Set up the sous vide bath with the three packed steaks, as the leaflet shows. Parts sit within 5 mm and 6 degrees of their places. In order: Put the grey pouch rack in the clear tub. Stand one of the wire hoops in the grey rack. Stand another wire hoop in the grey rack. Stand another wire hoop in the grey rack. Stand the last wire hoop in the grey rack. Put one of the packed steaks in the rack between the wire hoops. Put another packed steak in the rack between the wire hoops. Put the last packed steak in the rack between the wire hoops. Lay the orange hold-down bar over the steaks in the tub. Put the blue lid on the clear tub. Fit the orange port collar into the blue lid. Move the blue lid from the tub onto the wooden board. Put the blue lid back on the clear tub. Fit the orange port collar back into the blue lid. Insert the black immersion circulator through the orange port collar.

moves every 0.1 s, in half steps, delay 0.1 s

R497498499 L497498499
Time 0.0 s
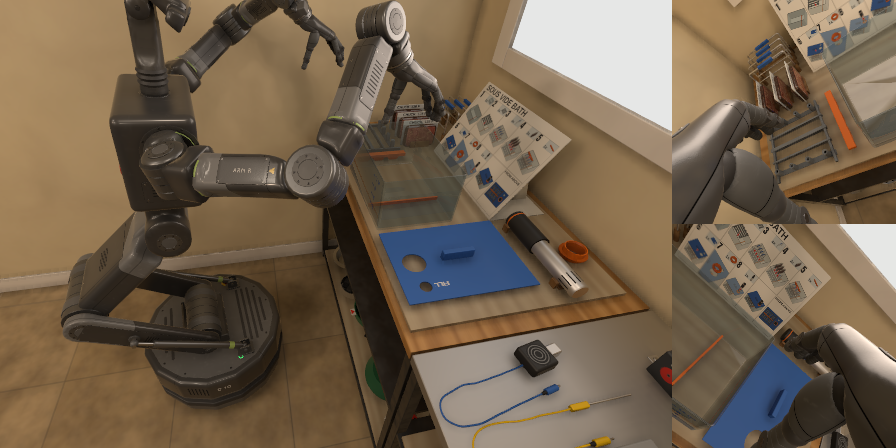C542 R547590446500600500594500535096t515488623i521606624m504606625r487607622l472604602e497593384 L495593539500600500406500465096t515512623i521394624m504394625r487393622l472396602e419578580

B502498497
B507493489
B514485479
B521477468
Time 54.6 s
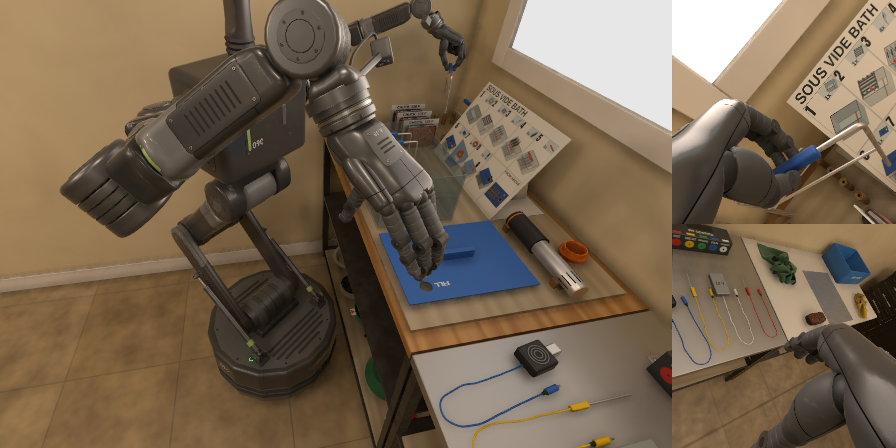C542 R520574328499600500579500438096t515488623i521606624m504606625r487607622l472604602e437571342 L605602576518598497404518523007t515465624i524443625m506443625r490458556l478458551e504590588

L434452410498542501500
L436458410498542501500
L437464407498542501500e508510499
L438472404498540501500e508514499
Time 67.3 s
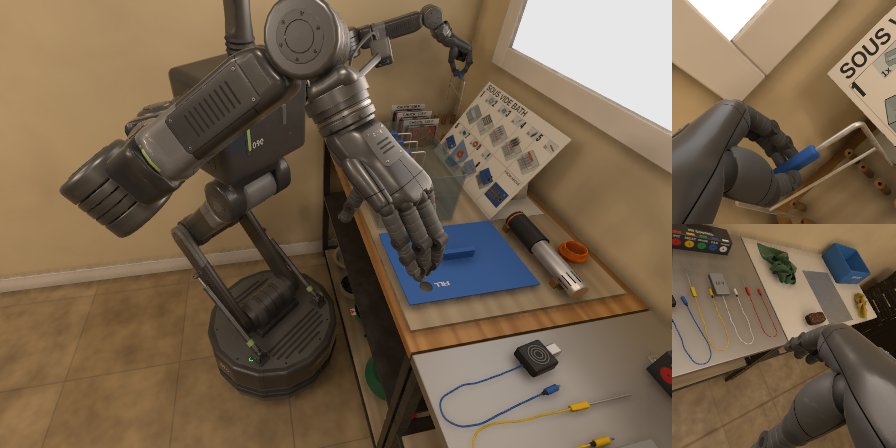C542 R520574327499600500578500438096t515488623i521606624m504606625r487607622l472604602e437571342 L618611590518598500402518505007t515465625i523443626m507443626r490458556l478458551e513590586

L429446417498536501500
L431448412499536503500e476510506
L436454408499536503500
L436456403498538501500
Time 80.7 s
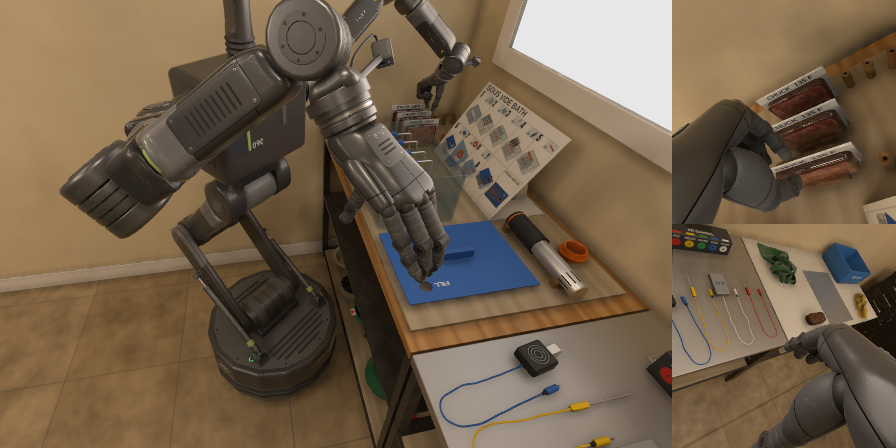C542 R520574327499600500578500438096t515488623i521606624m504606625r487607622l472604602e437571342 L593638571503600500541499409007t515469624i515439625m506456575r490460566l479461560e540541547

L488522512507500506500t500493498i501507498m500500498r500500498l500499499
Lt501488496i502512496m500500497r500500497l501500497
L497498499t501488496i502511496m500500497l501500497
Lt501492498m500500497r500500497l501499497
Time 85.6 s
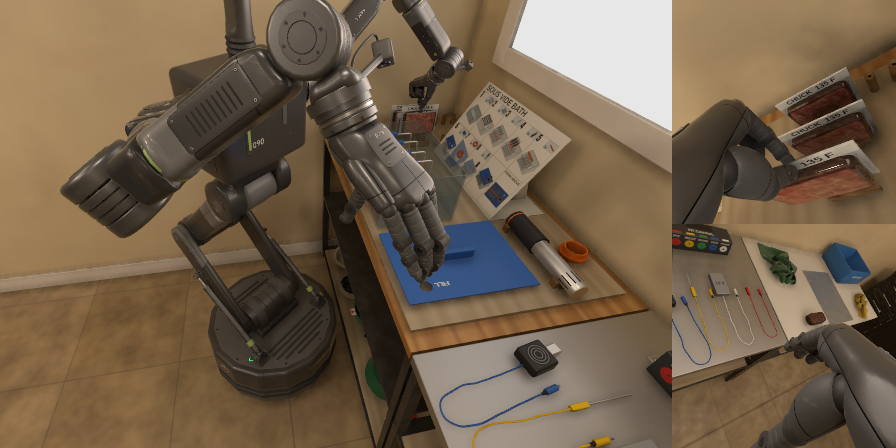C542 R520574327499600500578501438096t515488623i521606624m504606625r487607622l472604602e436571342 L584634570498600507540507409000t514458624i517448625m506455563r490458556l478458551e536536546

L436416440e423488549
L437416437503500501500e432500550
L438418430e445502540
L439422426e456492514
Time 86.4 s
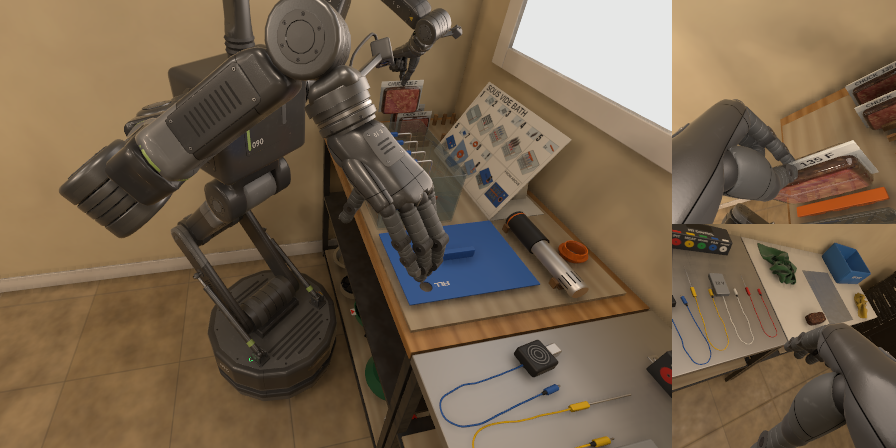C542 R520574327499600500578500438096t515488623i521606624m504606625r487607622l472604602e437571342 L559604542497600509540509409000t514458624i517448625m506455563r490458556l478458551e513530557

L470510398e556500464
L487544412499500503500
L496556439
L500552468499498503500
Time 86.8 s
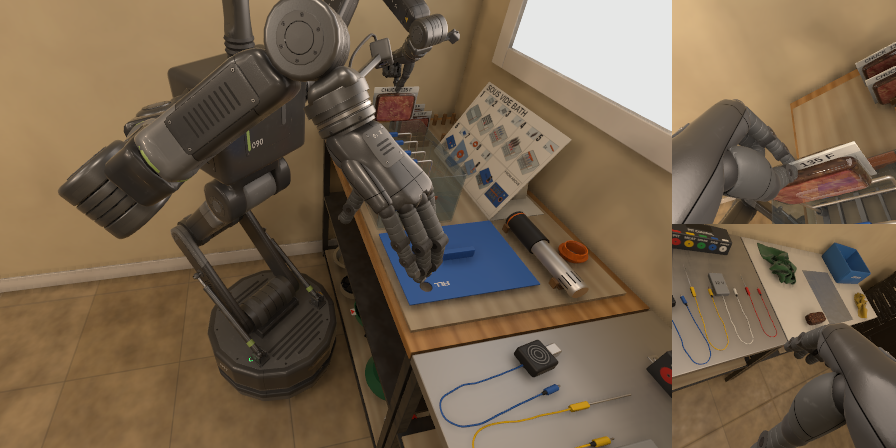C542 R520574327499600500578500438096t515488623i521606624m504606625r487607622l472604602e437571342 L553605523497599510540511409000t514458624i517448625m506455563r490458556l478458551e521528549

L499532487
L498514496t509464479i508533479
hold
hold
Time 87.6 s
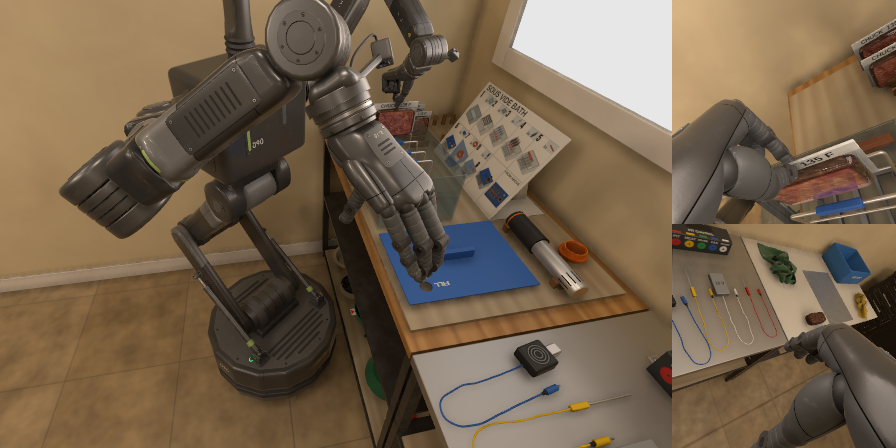C542 R520574327499600500579500438096t515488623i521606624m504606625r487607622l472604602e437571342 L553613519496599510541511409000t515458624i517448625m506455563r490458556l478458551e528530546

hold
hold
hold
L497504503495502498500
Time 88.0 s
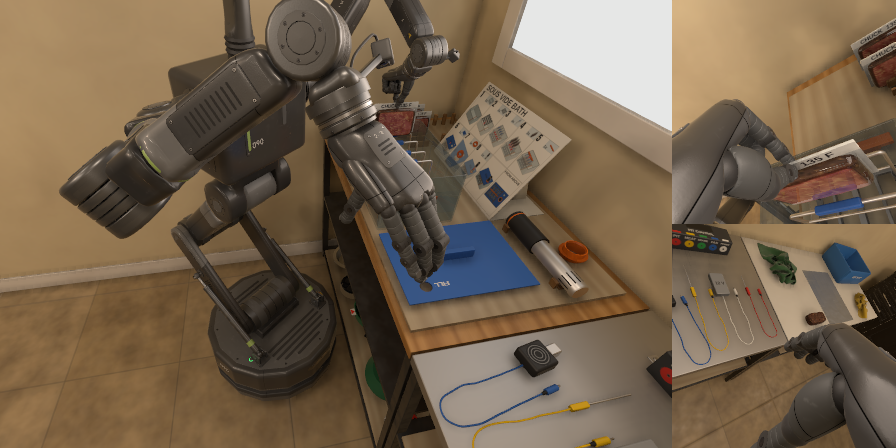C542 R520574327499600500579500438096t515488623i521606624m504606625r487607622l472604602e437571342 L553613519496599510541511409000t515458624i517448625m506455563r490458556l478458551e528530545

L496516506492504497500
L496530506
L496540502497502499500
L499552498
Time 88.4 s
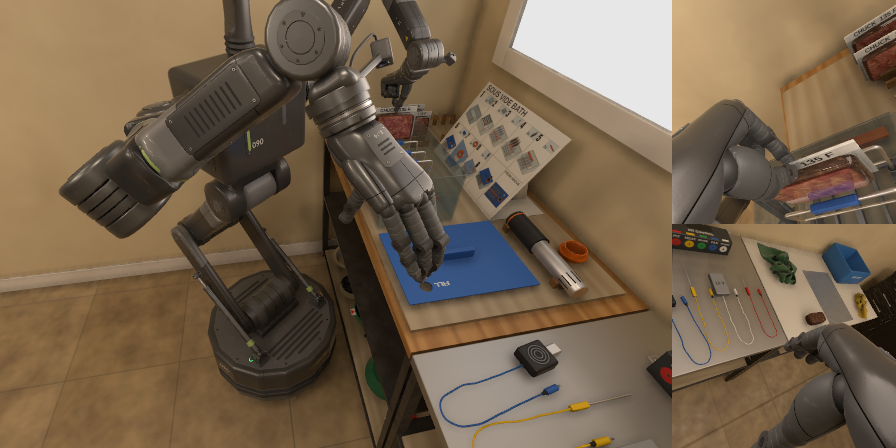C542 R520574327499600500579500438096t515488623i521606624m504606625r487607622l472604602e437571342 L553618520497600506539507408000t515458624i517448625m506455563r490458556l478458551e528532548

L499562498
L499568498
L497568499
L497566499
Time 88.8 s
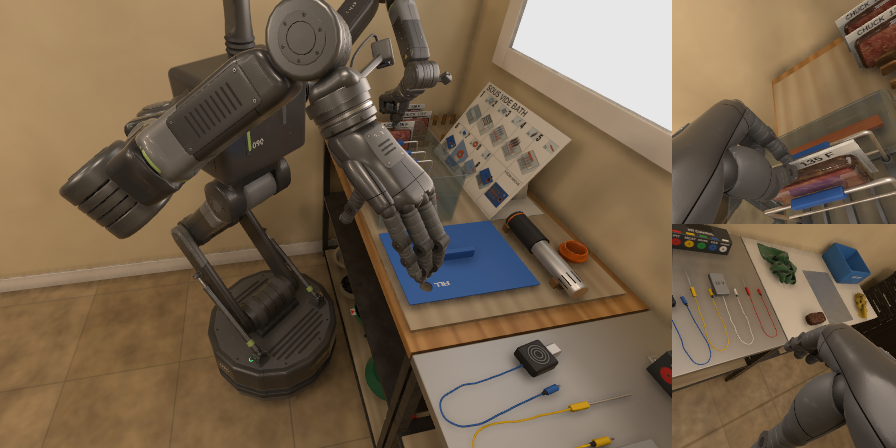C542 R520574327499600500579500438096t515488623i521606624m504606625r487607622l472604602e437571342 L553631519497600506539507408000t515458624i517448625m506455563r490458556l478458551e536537546

L497560499
L499548498
L499534498e521516487
L498524501e515510489
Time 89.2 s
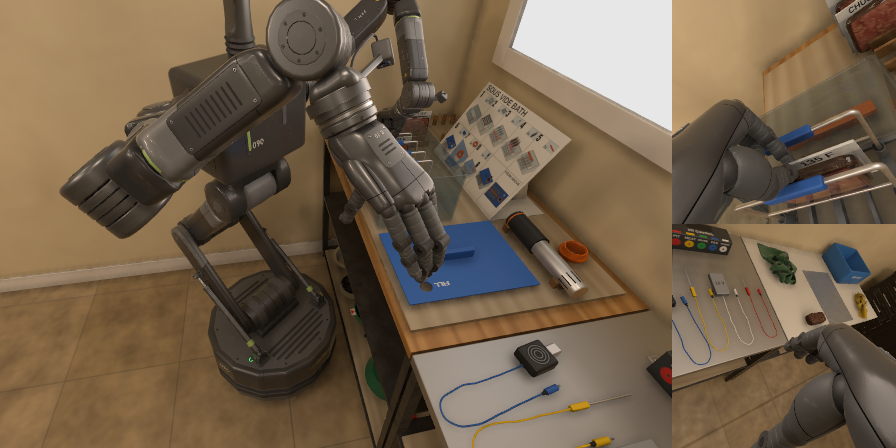C542 R520574327499600500578500438096t515488623i521606624m504606625r487607622l472604602e437571342 L553643519497600506539507408000t515458624i517448625m506455563r490458556l478458551e545543543

L496518502e512510493
L498510501e507506497
L497502499
hold
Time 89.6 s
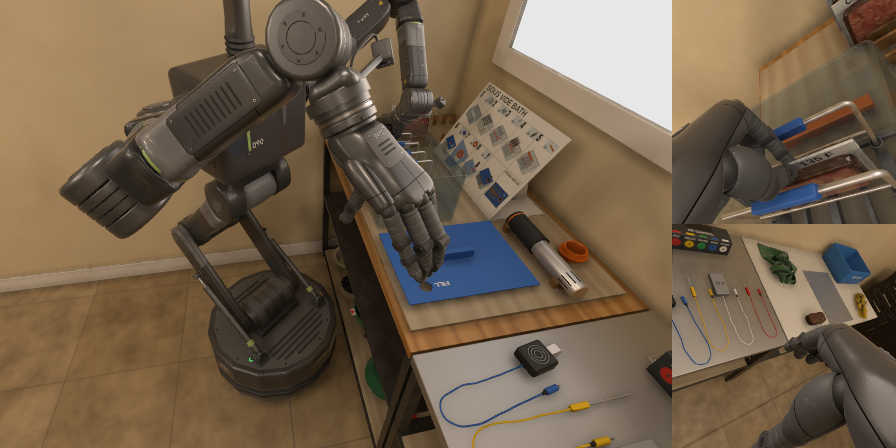C542 R520574327499600500579500438096t515488623i521606624m504606625r487607622l472604602e437571342 L553647519497600506539507408000t515458624i517448625m506455563r490458556l478458551e548545542

L498498501
hold
hold
L498500501t505480492i504518492
Lt500499500i500501500
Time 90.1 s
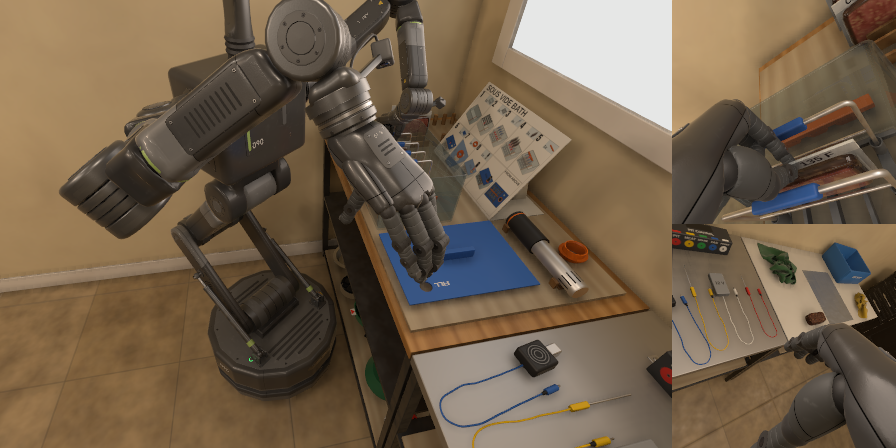C542 R520574327499600500578500438096t515488623i521606624m504606625r487607622l472604602e437571342 L553647519497600506539506408000t515458624i517448625m506455563r490458556l478458551e547545542

Lt500501500i500499500
Lt500501500i500499500
Lt501501499i500499499
hold
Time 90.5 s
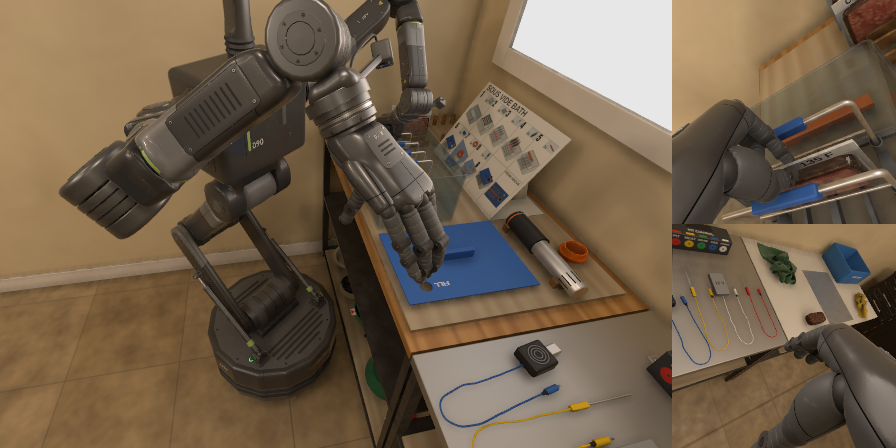C542 R520574327499600500579500438096t515488623i521606624m504606625r487607622l472604602e437571342 L553647519497600506539506408000t514461624i516446625m506455563r490458556l478458551e547545542

Li500499500
Li500499500
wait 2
L500488500
L500470500t500501501
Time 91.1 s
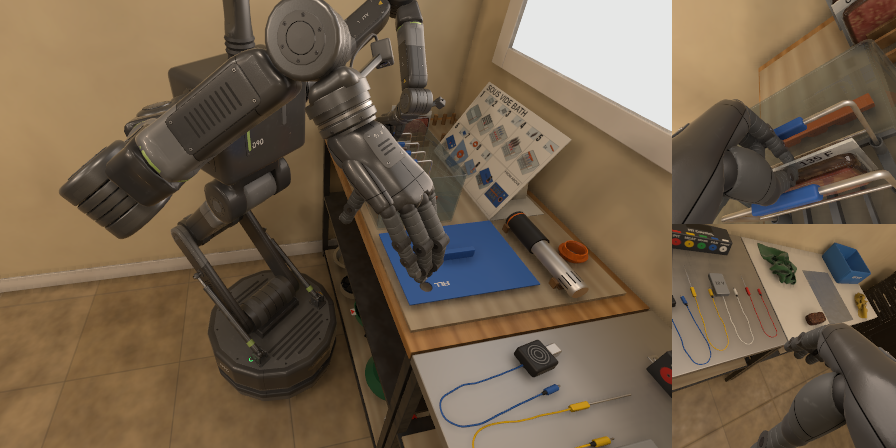C542 R520574327499600500579500438096t515488623i521606624m504606625r487607622l472604602e437571342 L553647519497600506539506408000t515461623i516445625m506455563r490458556l478458551e547545542

L498448501t500501501
L496434502i500501500
L496430517t500501500i499500500m500501505r500500503l500502504
L493436546i499499501m500501504r500501504l500501503
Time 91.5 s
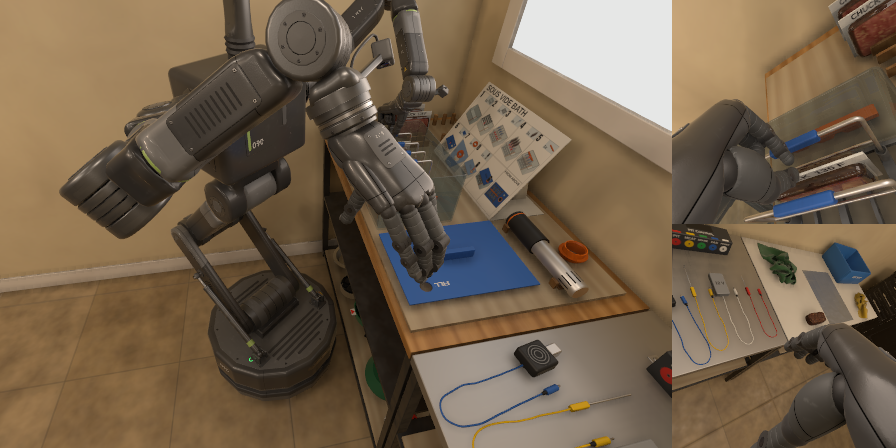C542 R520574327499600500579500438096t515488623i521606624m504606625r487607622l472604602e437571342 L553637519497600506539506408000t515462624i516445625m506455563r490458556l478458551e542541544

L493448577500498500500m500501508r500502507l501502506e416476559
L494462600i500499500m500500505r500501504l500500503e407478558
L499474611t500501500r500500504l500500503e409486553
L503484616m500500502r500500502l500500502e419508560
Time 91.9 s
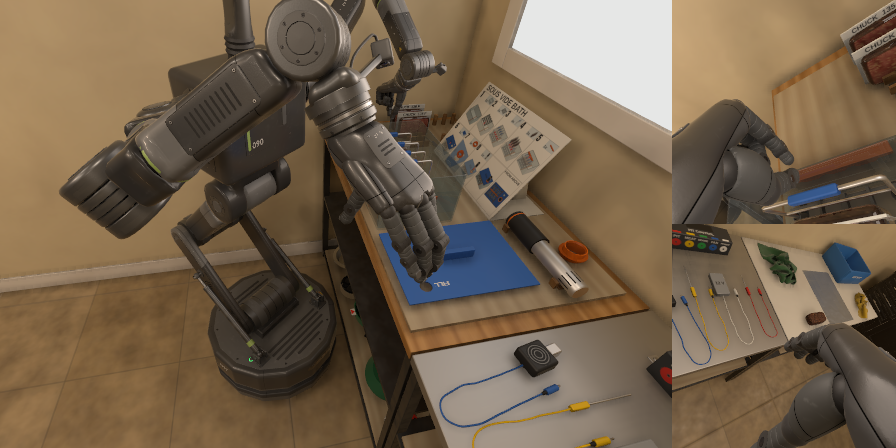C542 R520574327499600500579500438096t515488623i521606624m504606625r487607622l472604602e437571342 L552627535497600505540505408000t515463624i516444625m506456571r490459562l478460557e526536555

L511492615m500500502r500500502e434514549
L519502613m500500502r500500502e448510532
L527508612m500500502r500500502l501500501
L536514608r500501501
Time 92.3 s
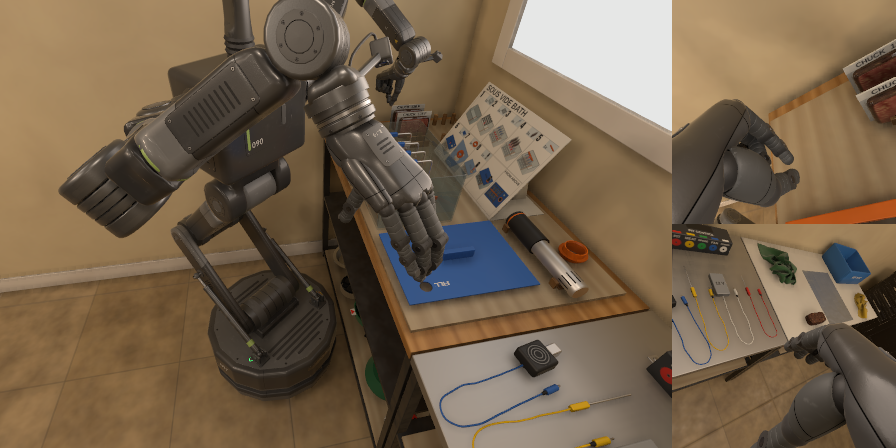C542 R520574327500600500579500438096t515488623i521606624m504606625r487607622l472604602e437571342 L554627558497600504540505408000t514464624i516443625m506456573r490459565l478460558e511537565

L548520604504500498500
L557528595
L568536586l500501501
L576542574e562540504
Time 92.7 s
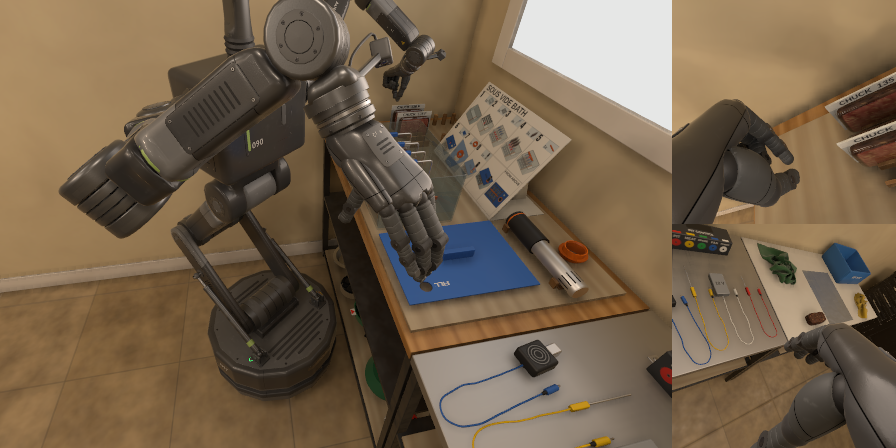C542 R520574327500600500579500438096t515488623i521606624m504606625r487607622l472604602e437571342 L564632578497600505540506408000t514464624i516443625m506456574r490460566l479460559e511541568

L584546560504500498500e572548500
L585546547
L576540531
L556528520
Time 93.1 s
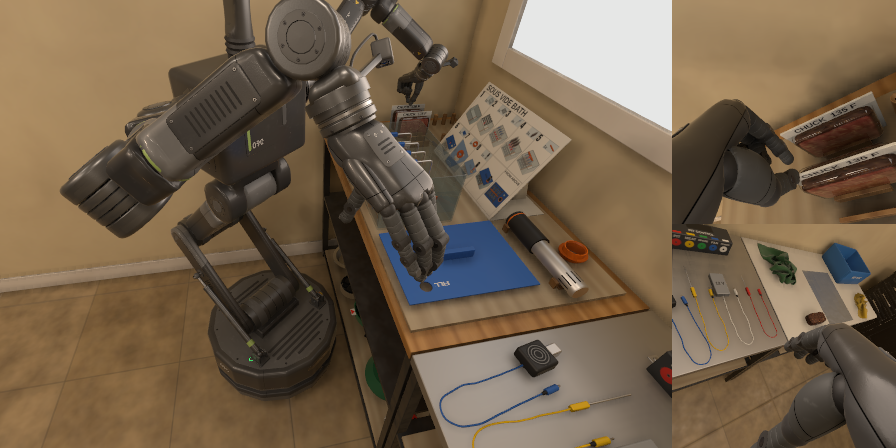C542 R520574327499600500579500438096t515488623i521606624m504606625r487607622l472604602e437571342 L580641590497600506540506409000t514464624i516443625m506456574r490460566l479461560e524550569

L534516510
hold
hold
hold
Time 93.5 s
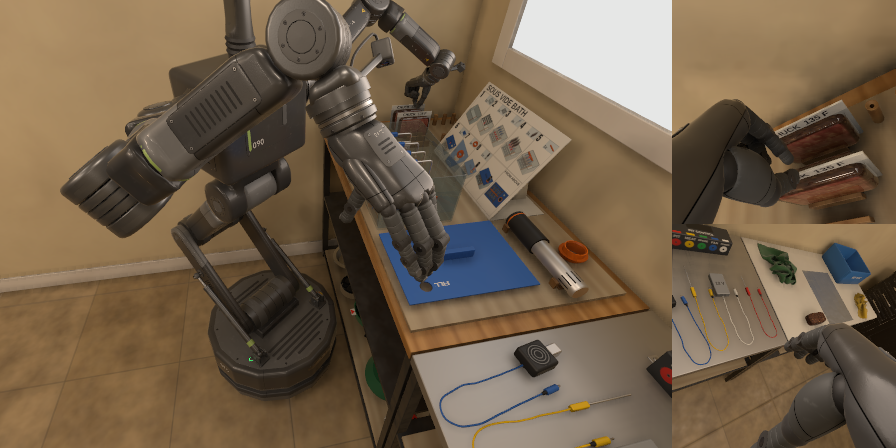C542 R520574327499600500579500438096t515488623i521606624m504606625r487607622l472604602e437571342 L586644592497600506540507409000t514464624i516443625m506456574r490460566l479461560e530557570

hold
L500504500t500504500i499496500
L500510500t500506500i499494500
L500518500
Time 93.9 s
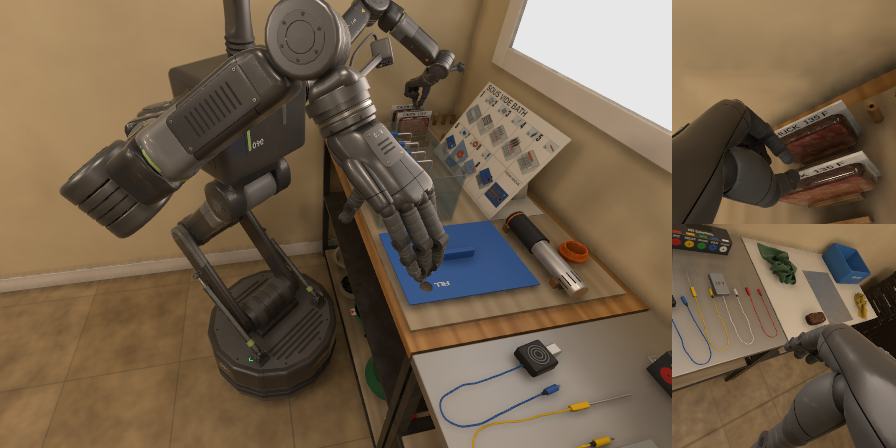C542 R520574327499600500578500438096t515488623i521606624m504606625r487607622l472604602e437571342 L586645592498600506540507409001t514465624i516442625m506456574r490460566l479461560e530557570

L497522499
L497526499
L497526499
L499518498
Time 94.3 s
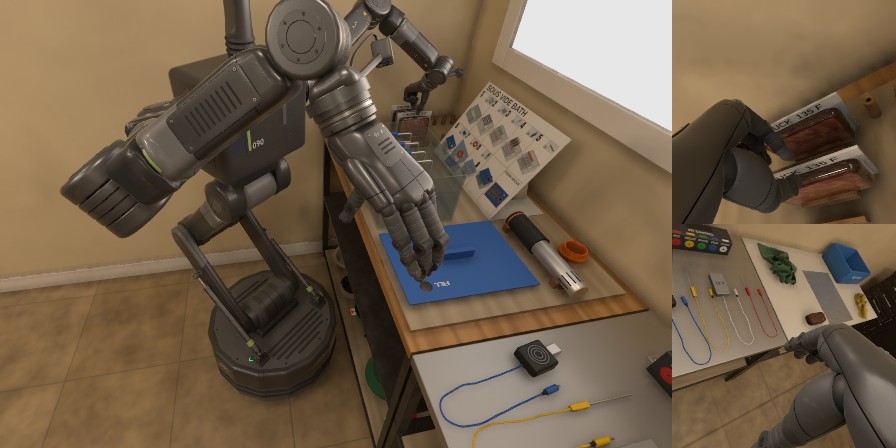C542 R520574327499600500579500438096t515488623i521606624m504606625r487607622l472604602e437571342 L586650592498600506540507409007t514469624i515438625m507456574r490460566l479461560e531560570

hold
hold
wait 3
Lt500495500i500504500
hold
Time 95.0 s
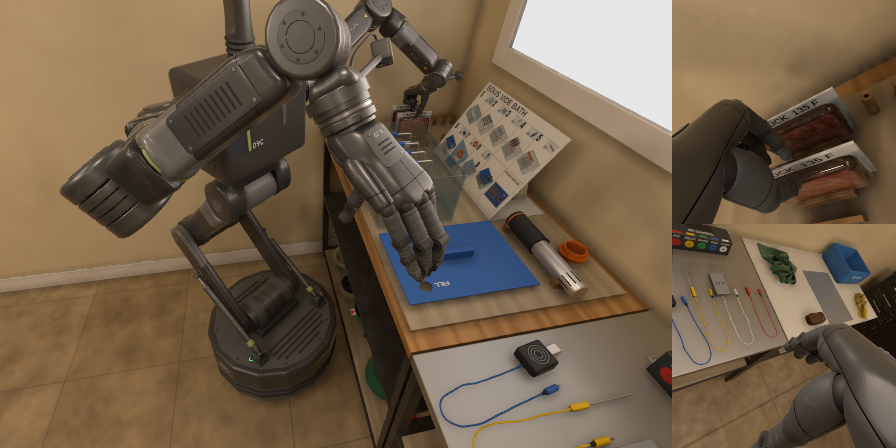C542 R520574327499600500578500438096t515488623i521606624m504606625r487607622l472604602e437571342 L586652592498600506540507409007t514469624i515438625m507456574r490460566l479461560e532561570

hold
Lt500496500i500504500
Lt500496500i500504500
Li500504500
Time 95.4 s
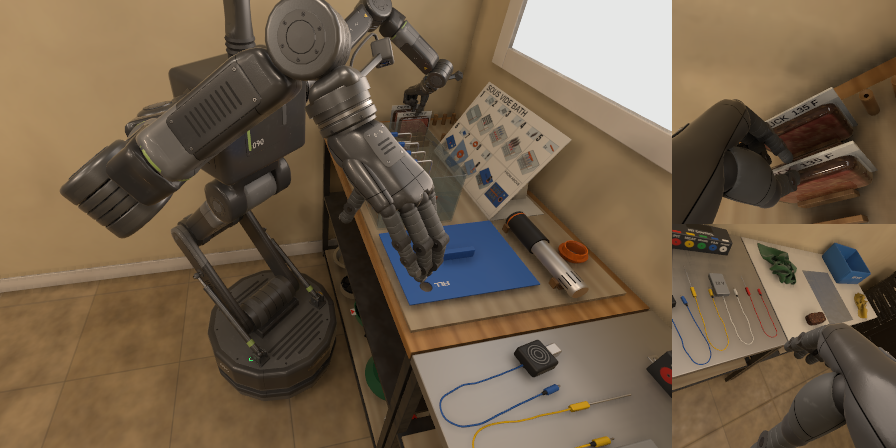C542 R520574327499600500578500438096t515488623i521606624m504606625r487607622l472604602e437571342 L586652592498600506540507409000t515464624i516442625m507456574r490460566l479461560e532561570

Lt500496500i500505500
Lt500501500i500505500
Lt501494498i501506498l500500499
L498498501t503479491i504519490m500500498r500499498l500499498
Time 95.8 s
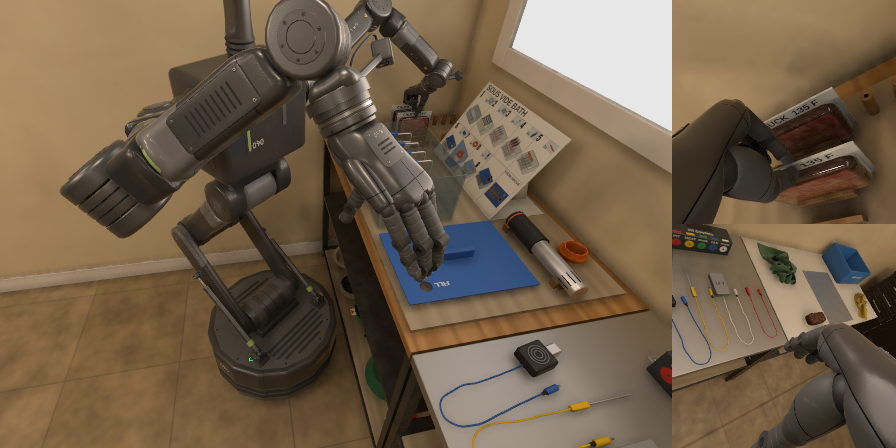C542 R520574327499600500578500438096t515488623i521606624m504606625r487607622l472604602e437571342 L586652592498600506540507409000t515462625i516446626m507456574r490460566l479461560e532561570

Lt505466482i507530481m500500497r500500497l501500497
Lt505464480i507532479m500500497l501499497
Lm500500497r500500497
Lt506466481m500500497r500500497l501500498
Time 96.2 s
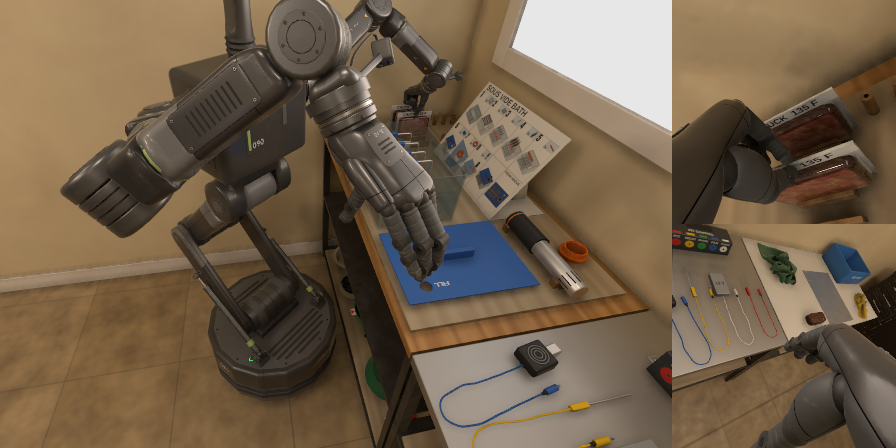C542 R520574327499600500579500438096t515488623i521606624m504606625r487607622l472604602e437571342 L586652592498600506540507409000t514459623i517448625m507456571r490460563l479461557e532561570

Lm500500497l500500498
Lm500500497r500500497l500500498
hold
L497494497m500500497r499499497l500499498
hold
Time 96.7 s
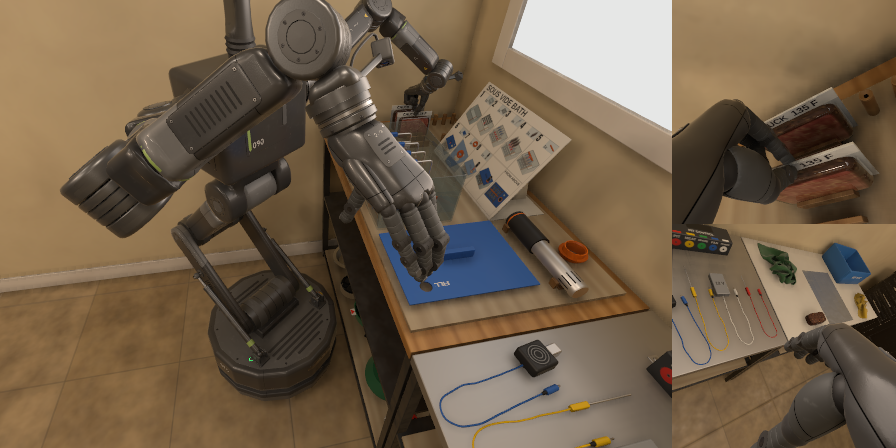C542 R520574327499600500579500438096t515488623i521606624m504606625r487607622l472604602e437571342 L586652592498600506540507409000t514459623i517448625m507456567r491460559l479460554e532561570

Lm500500497l500499498
hold
Lt507466481m500499498r500499499
Ll500499499
L499492498
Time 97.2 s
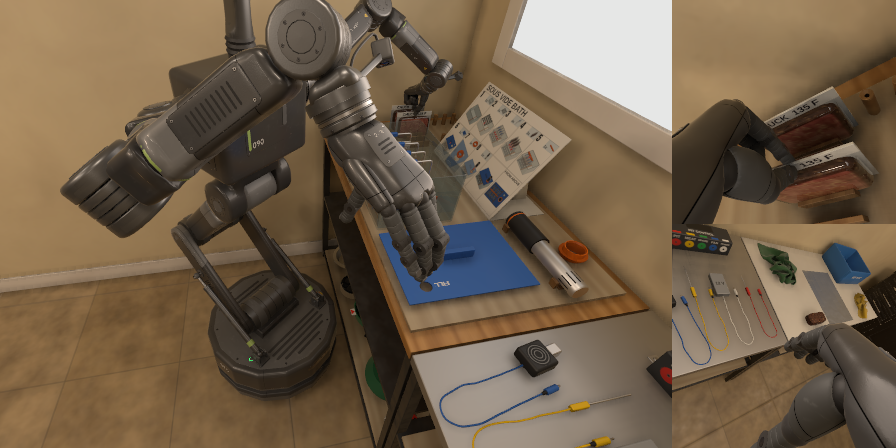C542 R520574327499600500579500438096t515488623i521606624m504606625r487607622l472604602e437571342 L586652592498600506540507409000t514459623i517448625m507455563r490459557l478459552e532561570

L497476499r500499499
L497456499
L497438499
L499424498
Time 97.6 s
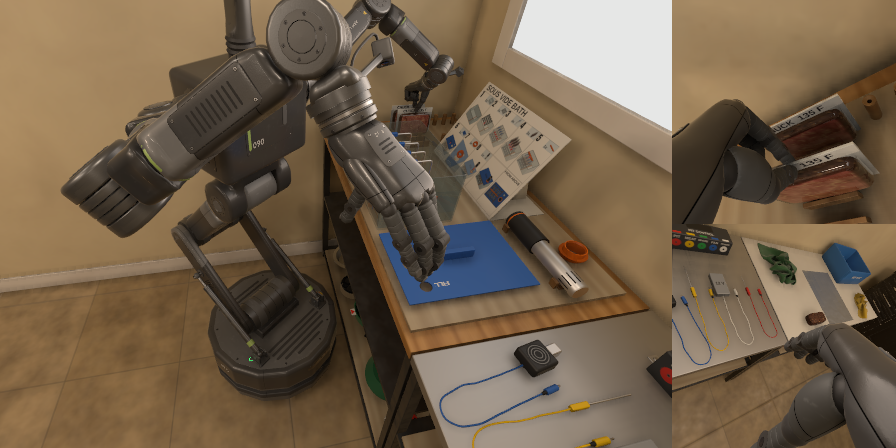C542 R520574327499600500579500438096t515488623i521606624m504606625r487607622l472604602e437571342 L586647592498600506540507409000t514459623i517448625m507455563r490458556l478458551e531559570

L498406496
L497394493
L491392478e468458492
L486396460
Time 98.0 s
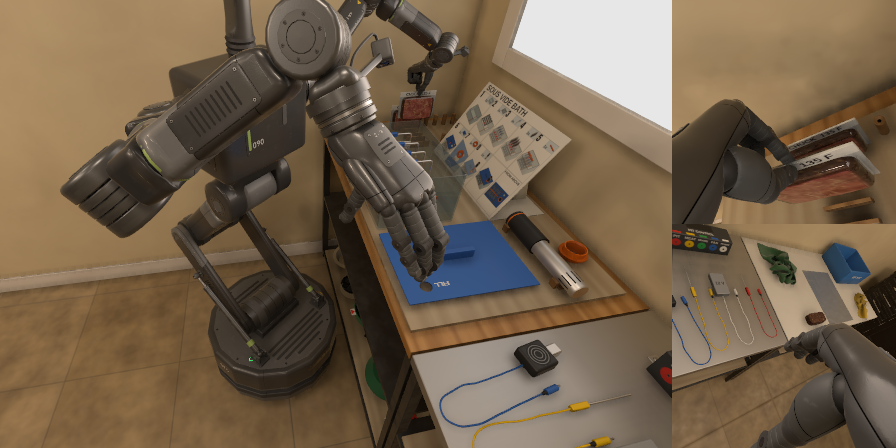C542 R520574327499600500578500438096t515488623i521606624m504606625r487607622l472604602e437571342 L586629591498600507540507409000t514459623i517448625m507455563r490458556l478458551e526550568

L477406440501500502500
L473418425
L468436412
L466448404
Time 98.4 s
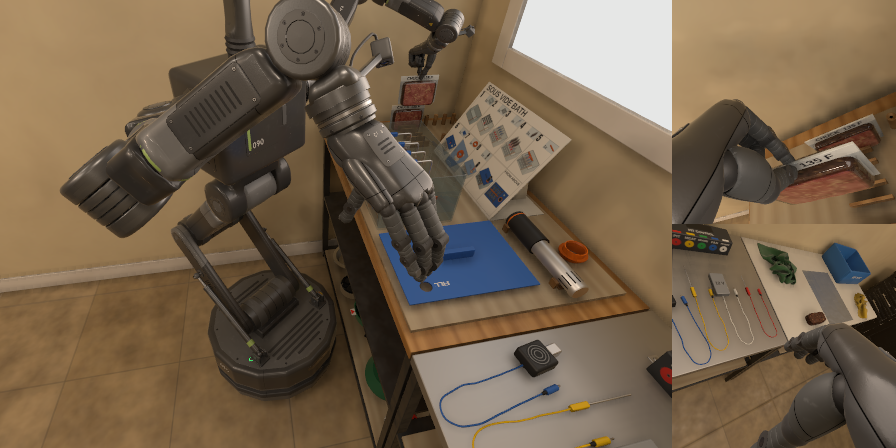C542 R520574327499600500578500438096t515488623i521606624m504606625r487607622l472604602e437571342 L581611579497600507540508409000t514459623i517448625m507455563r490458556l478458551e520541565

L464460398501498502500
L463468396
L462476394
L462484392500500500500
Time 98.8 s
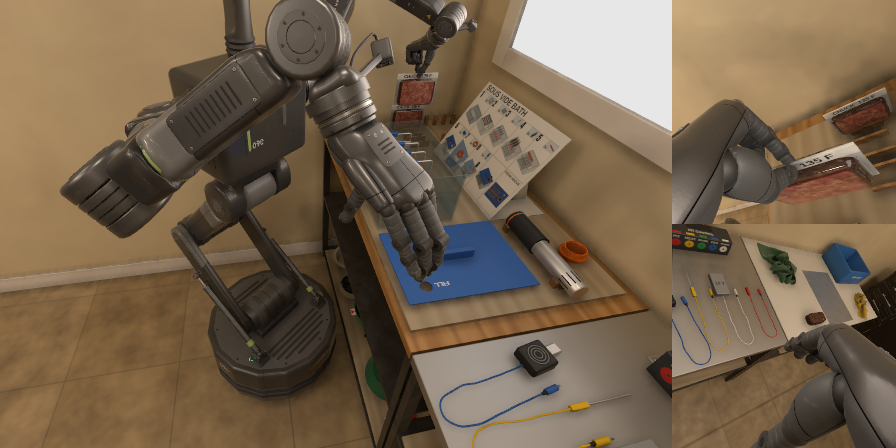C542 R520574327499600500578500438096t515488623i521606624m504606625r487607622l472604602e437571342 L575604559497600508540509409000t514459623i517448625m507455563r490458556l478458551e517535560

L462490392
L461494391
L461498391
L461504391501498502500e537490459
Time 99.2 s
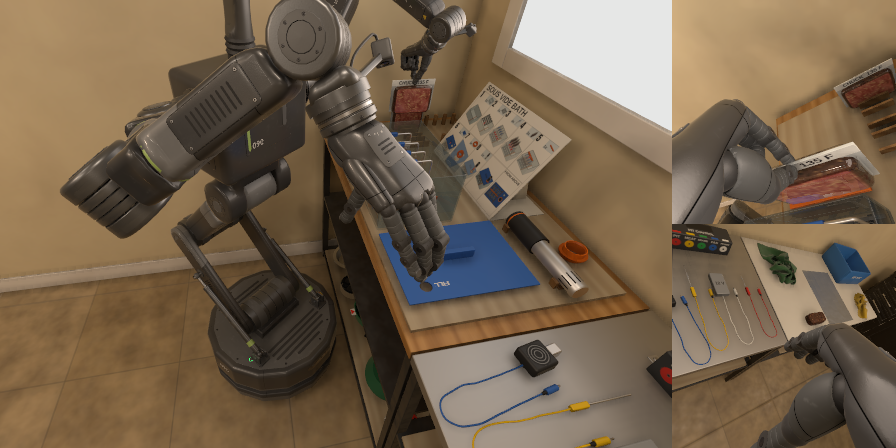C542 R520574327499600500578500438096t515488623i521606624m504606625r487607622l472604602e437571342 L567603537497600509540509409000t514459623i517448625m507455563r490458556l478458551e519531553

L461512391e546498459
L463518396e547498452
L464526402e553508456
L468532412t508466481r500499500e559520460
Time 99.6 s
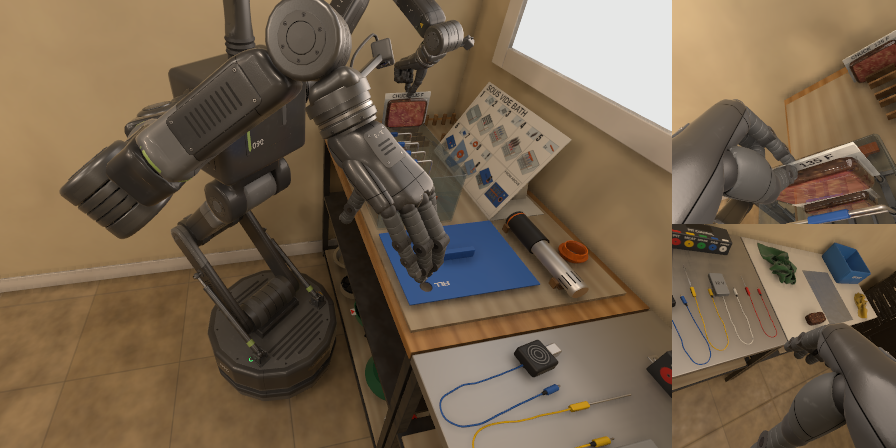C542 R520574327499600500579500438096t515488623i521606624m504606625r487607622l472604602e437571342 L560605516497599510540511409000t514459623i517448625m507455563r490458556l478458551e527529544

L476534438e554528478
L485530465e537522485
L494518485
L497506497498500501500
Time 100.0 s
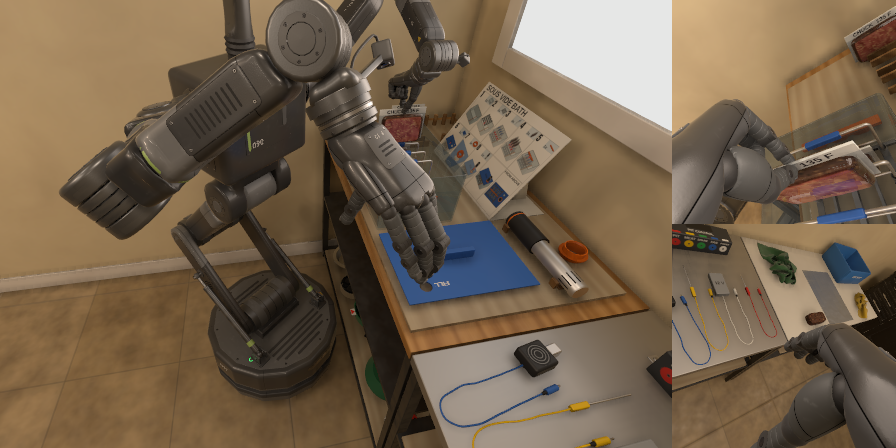C542 R520574327499600500579500438096t515488623i521606624m504606625r487607622l472604602e437571342 L556612505496599510540511409000t515459623i517448625m507455563r490457556l478458551e537532538

hold
hold
hold
hold
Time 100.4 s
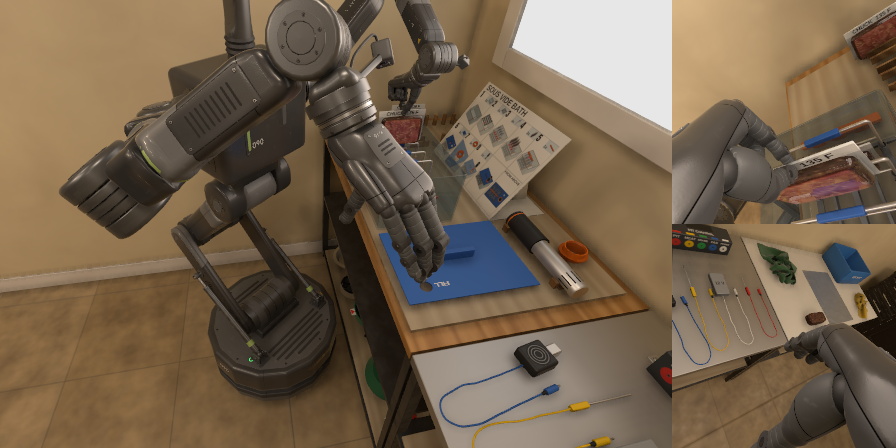C542 R520574327499600500578500438096t515488623i521606624m504606625r487607622l472604602e437571342 L556613505496599510540510409000t515459623i517448625m507455563r490457556l478458551e538533537

hold
L499498503
hold
hold
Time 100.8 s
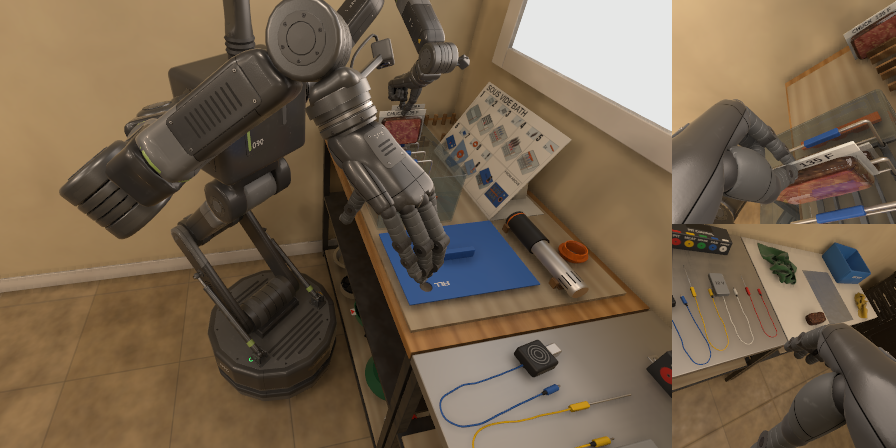C542 R520574327499600500578500438096t515488623i521606624m504606625r487607622l472604602e437571342 L556613505496599510540510409000t515459623i517448625m507455563r490457556l478458551e538533538

hold
L495508504497500499500
L494522507494498496500
L496536506
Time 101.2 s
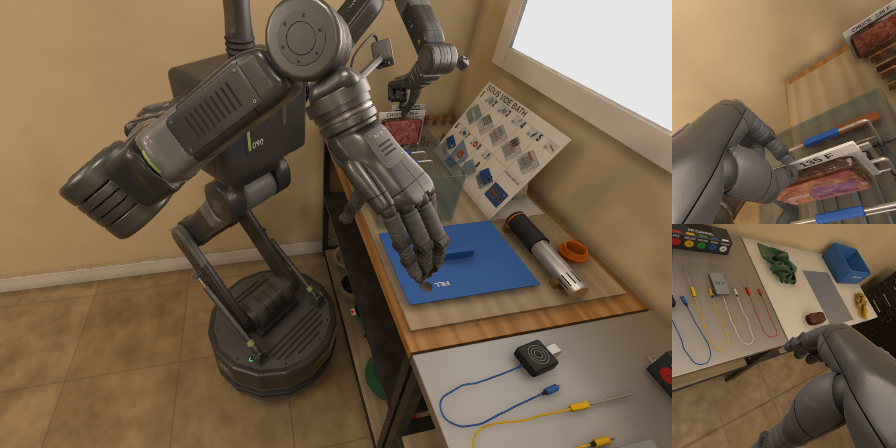C542 R520574327499600500579500438096t515488623i521606624m504606625r487607622l472604602e437571342 L556615505496600508540509409000t515459623i517448625m507455563r490457556l478458551e538533538

L497542503
L498552501
L499560498
L499566498
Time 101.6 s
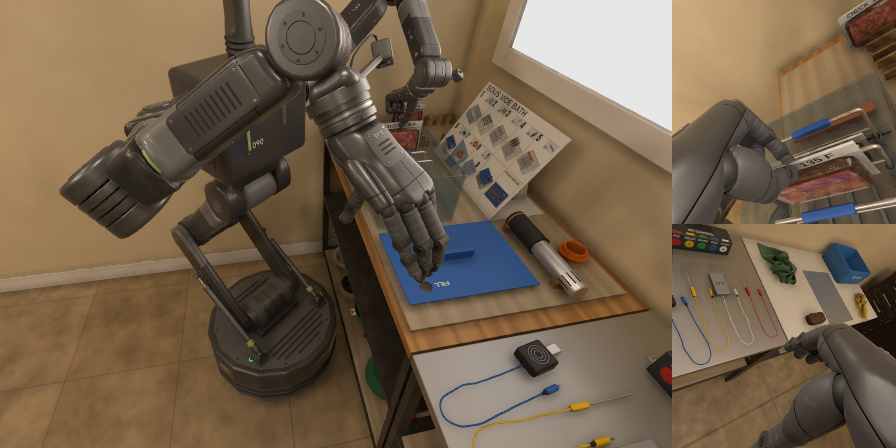C542 R520574327499600500579500438096t515488623i521606624m504606625r487607622l472604602e437571342 L556625506497600507541507409000t515459623i517448625m507455563r490457556l478458551e542537538

L497566499
L497564499e539546495
L497556499e536550502
L498544501
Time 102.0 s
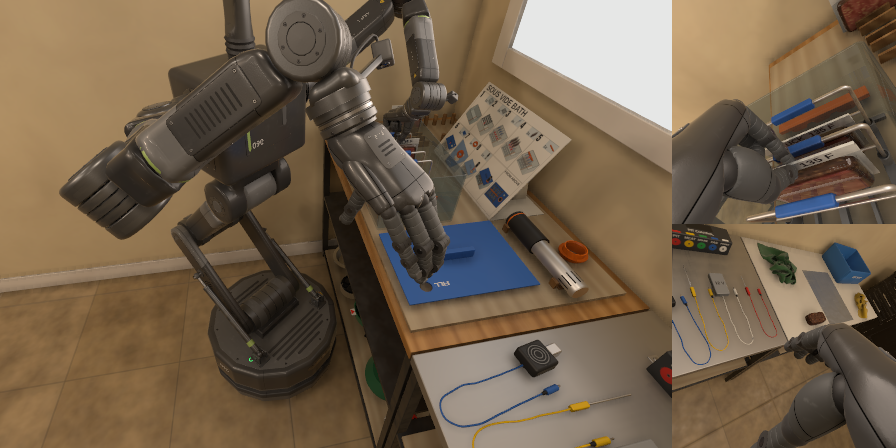C542 R520575327499600500578500438096t515488623i521606624m504606625r487607622l472604602e437571342 L556639505497600507541508409000t515459623i517448625m507455563r490457556l478458551e550543534

L498532501
L497522499
L497516499
L498508501
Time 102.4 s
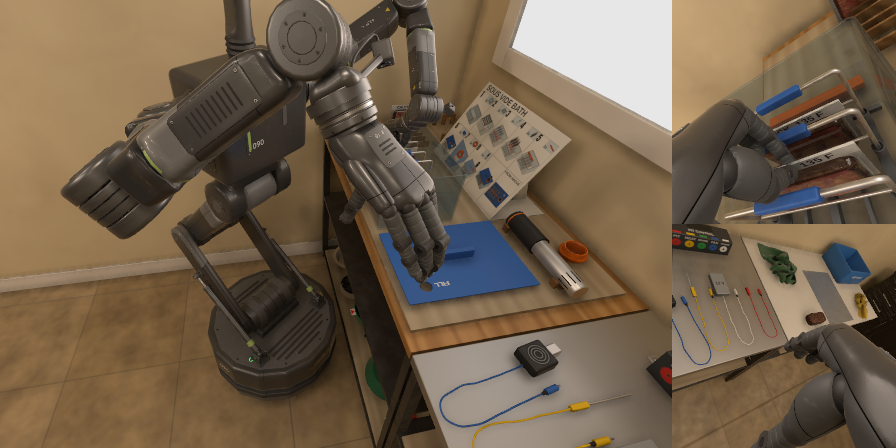C542 R520574327499600500579500438096t515488623i521606624m504606625r487607622l472604602e437571342 L556646505497600507541508409000t515459623i517448625m507455563r490457556l478458551e554549533

L498502501
Lt509466480
hold
hold
L496500502t504482492i503517492
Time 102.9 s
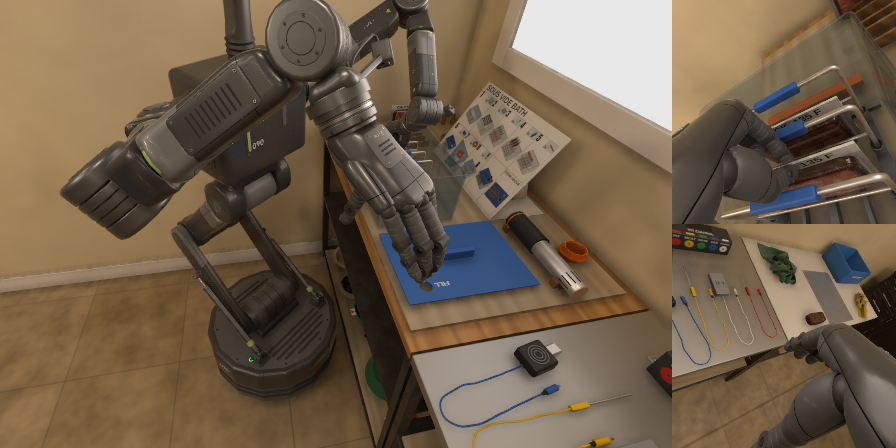C542 R520574327499600500578500438096t515488623i521606624m504606625r487607622l472604602e437571342 L556647505497600507541507409000t515459623i517448625m507455563r490457556l478458551e555550533

Lt499500500i500501500
Lt500501500i500499500
Lt500501500i500499500
hold
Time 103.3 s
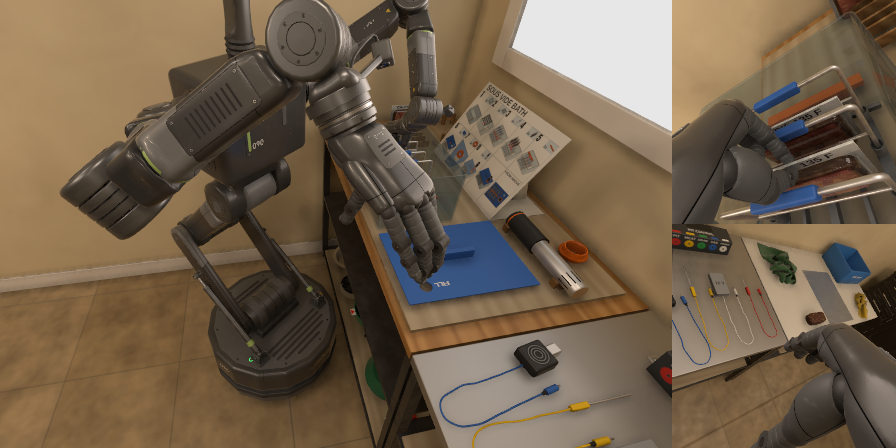C542 R520574327499600500579500438096t515488623i521606624m504606625r487607622l472604602e437571342 L556647505497600507541507409000t515461624i517446625m507455563r490457556l478458551e555550533

hold
hold
hold
L500488500
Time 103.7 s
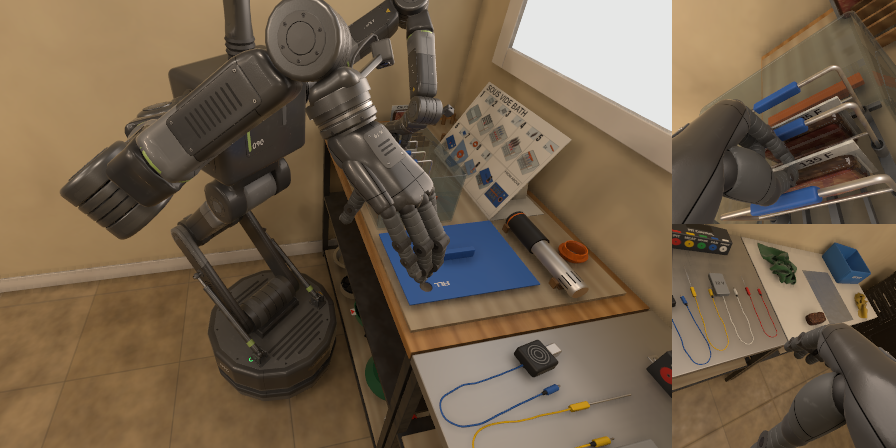C542 R520574327499600500579500438096t515488623i521606624m504606625r487607622l472604602e437571342 L555647506497600507541507409000t515461623i517446625m507455563r490457556l478458551e555550533

L500470500t501500500i501501499
L498448501
L496434502i500500499
L498428516t500501500i499498500m500502503r500502503l501502502
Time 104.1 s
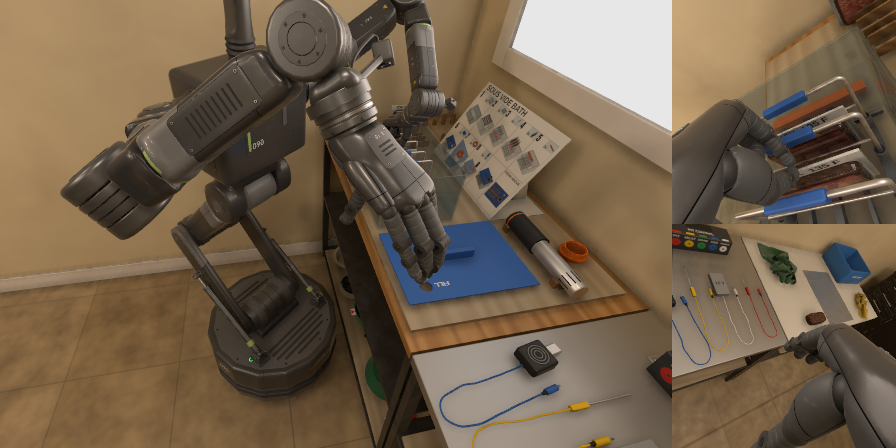C542 R520574327499600500579501438096t515488623i521606624m504606625r487607622l472604602e437571342 L556640505498600507541507409000t515461623i517447624m507455563r490457556l478458551e552547535

L501428539i499497501m500503505r500503504l500501503
L504440568t500502501m500500506r500502506l501502506e441482572
L508460592m500500504e433484573
L510478608i500499501l500501502e425478564
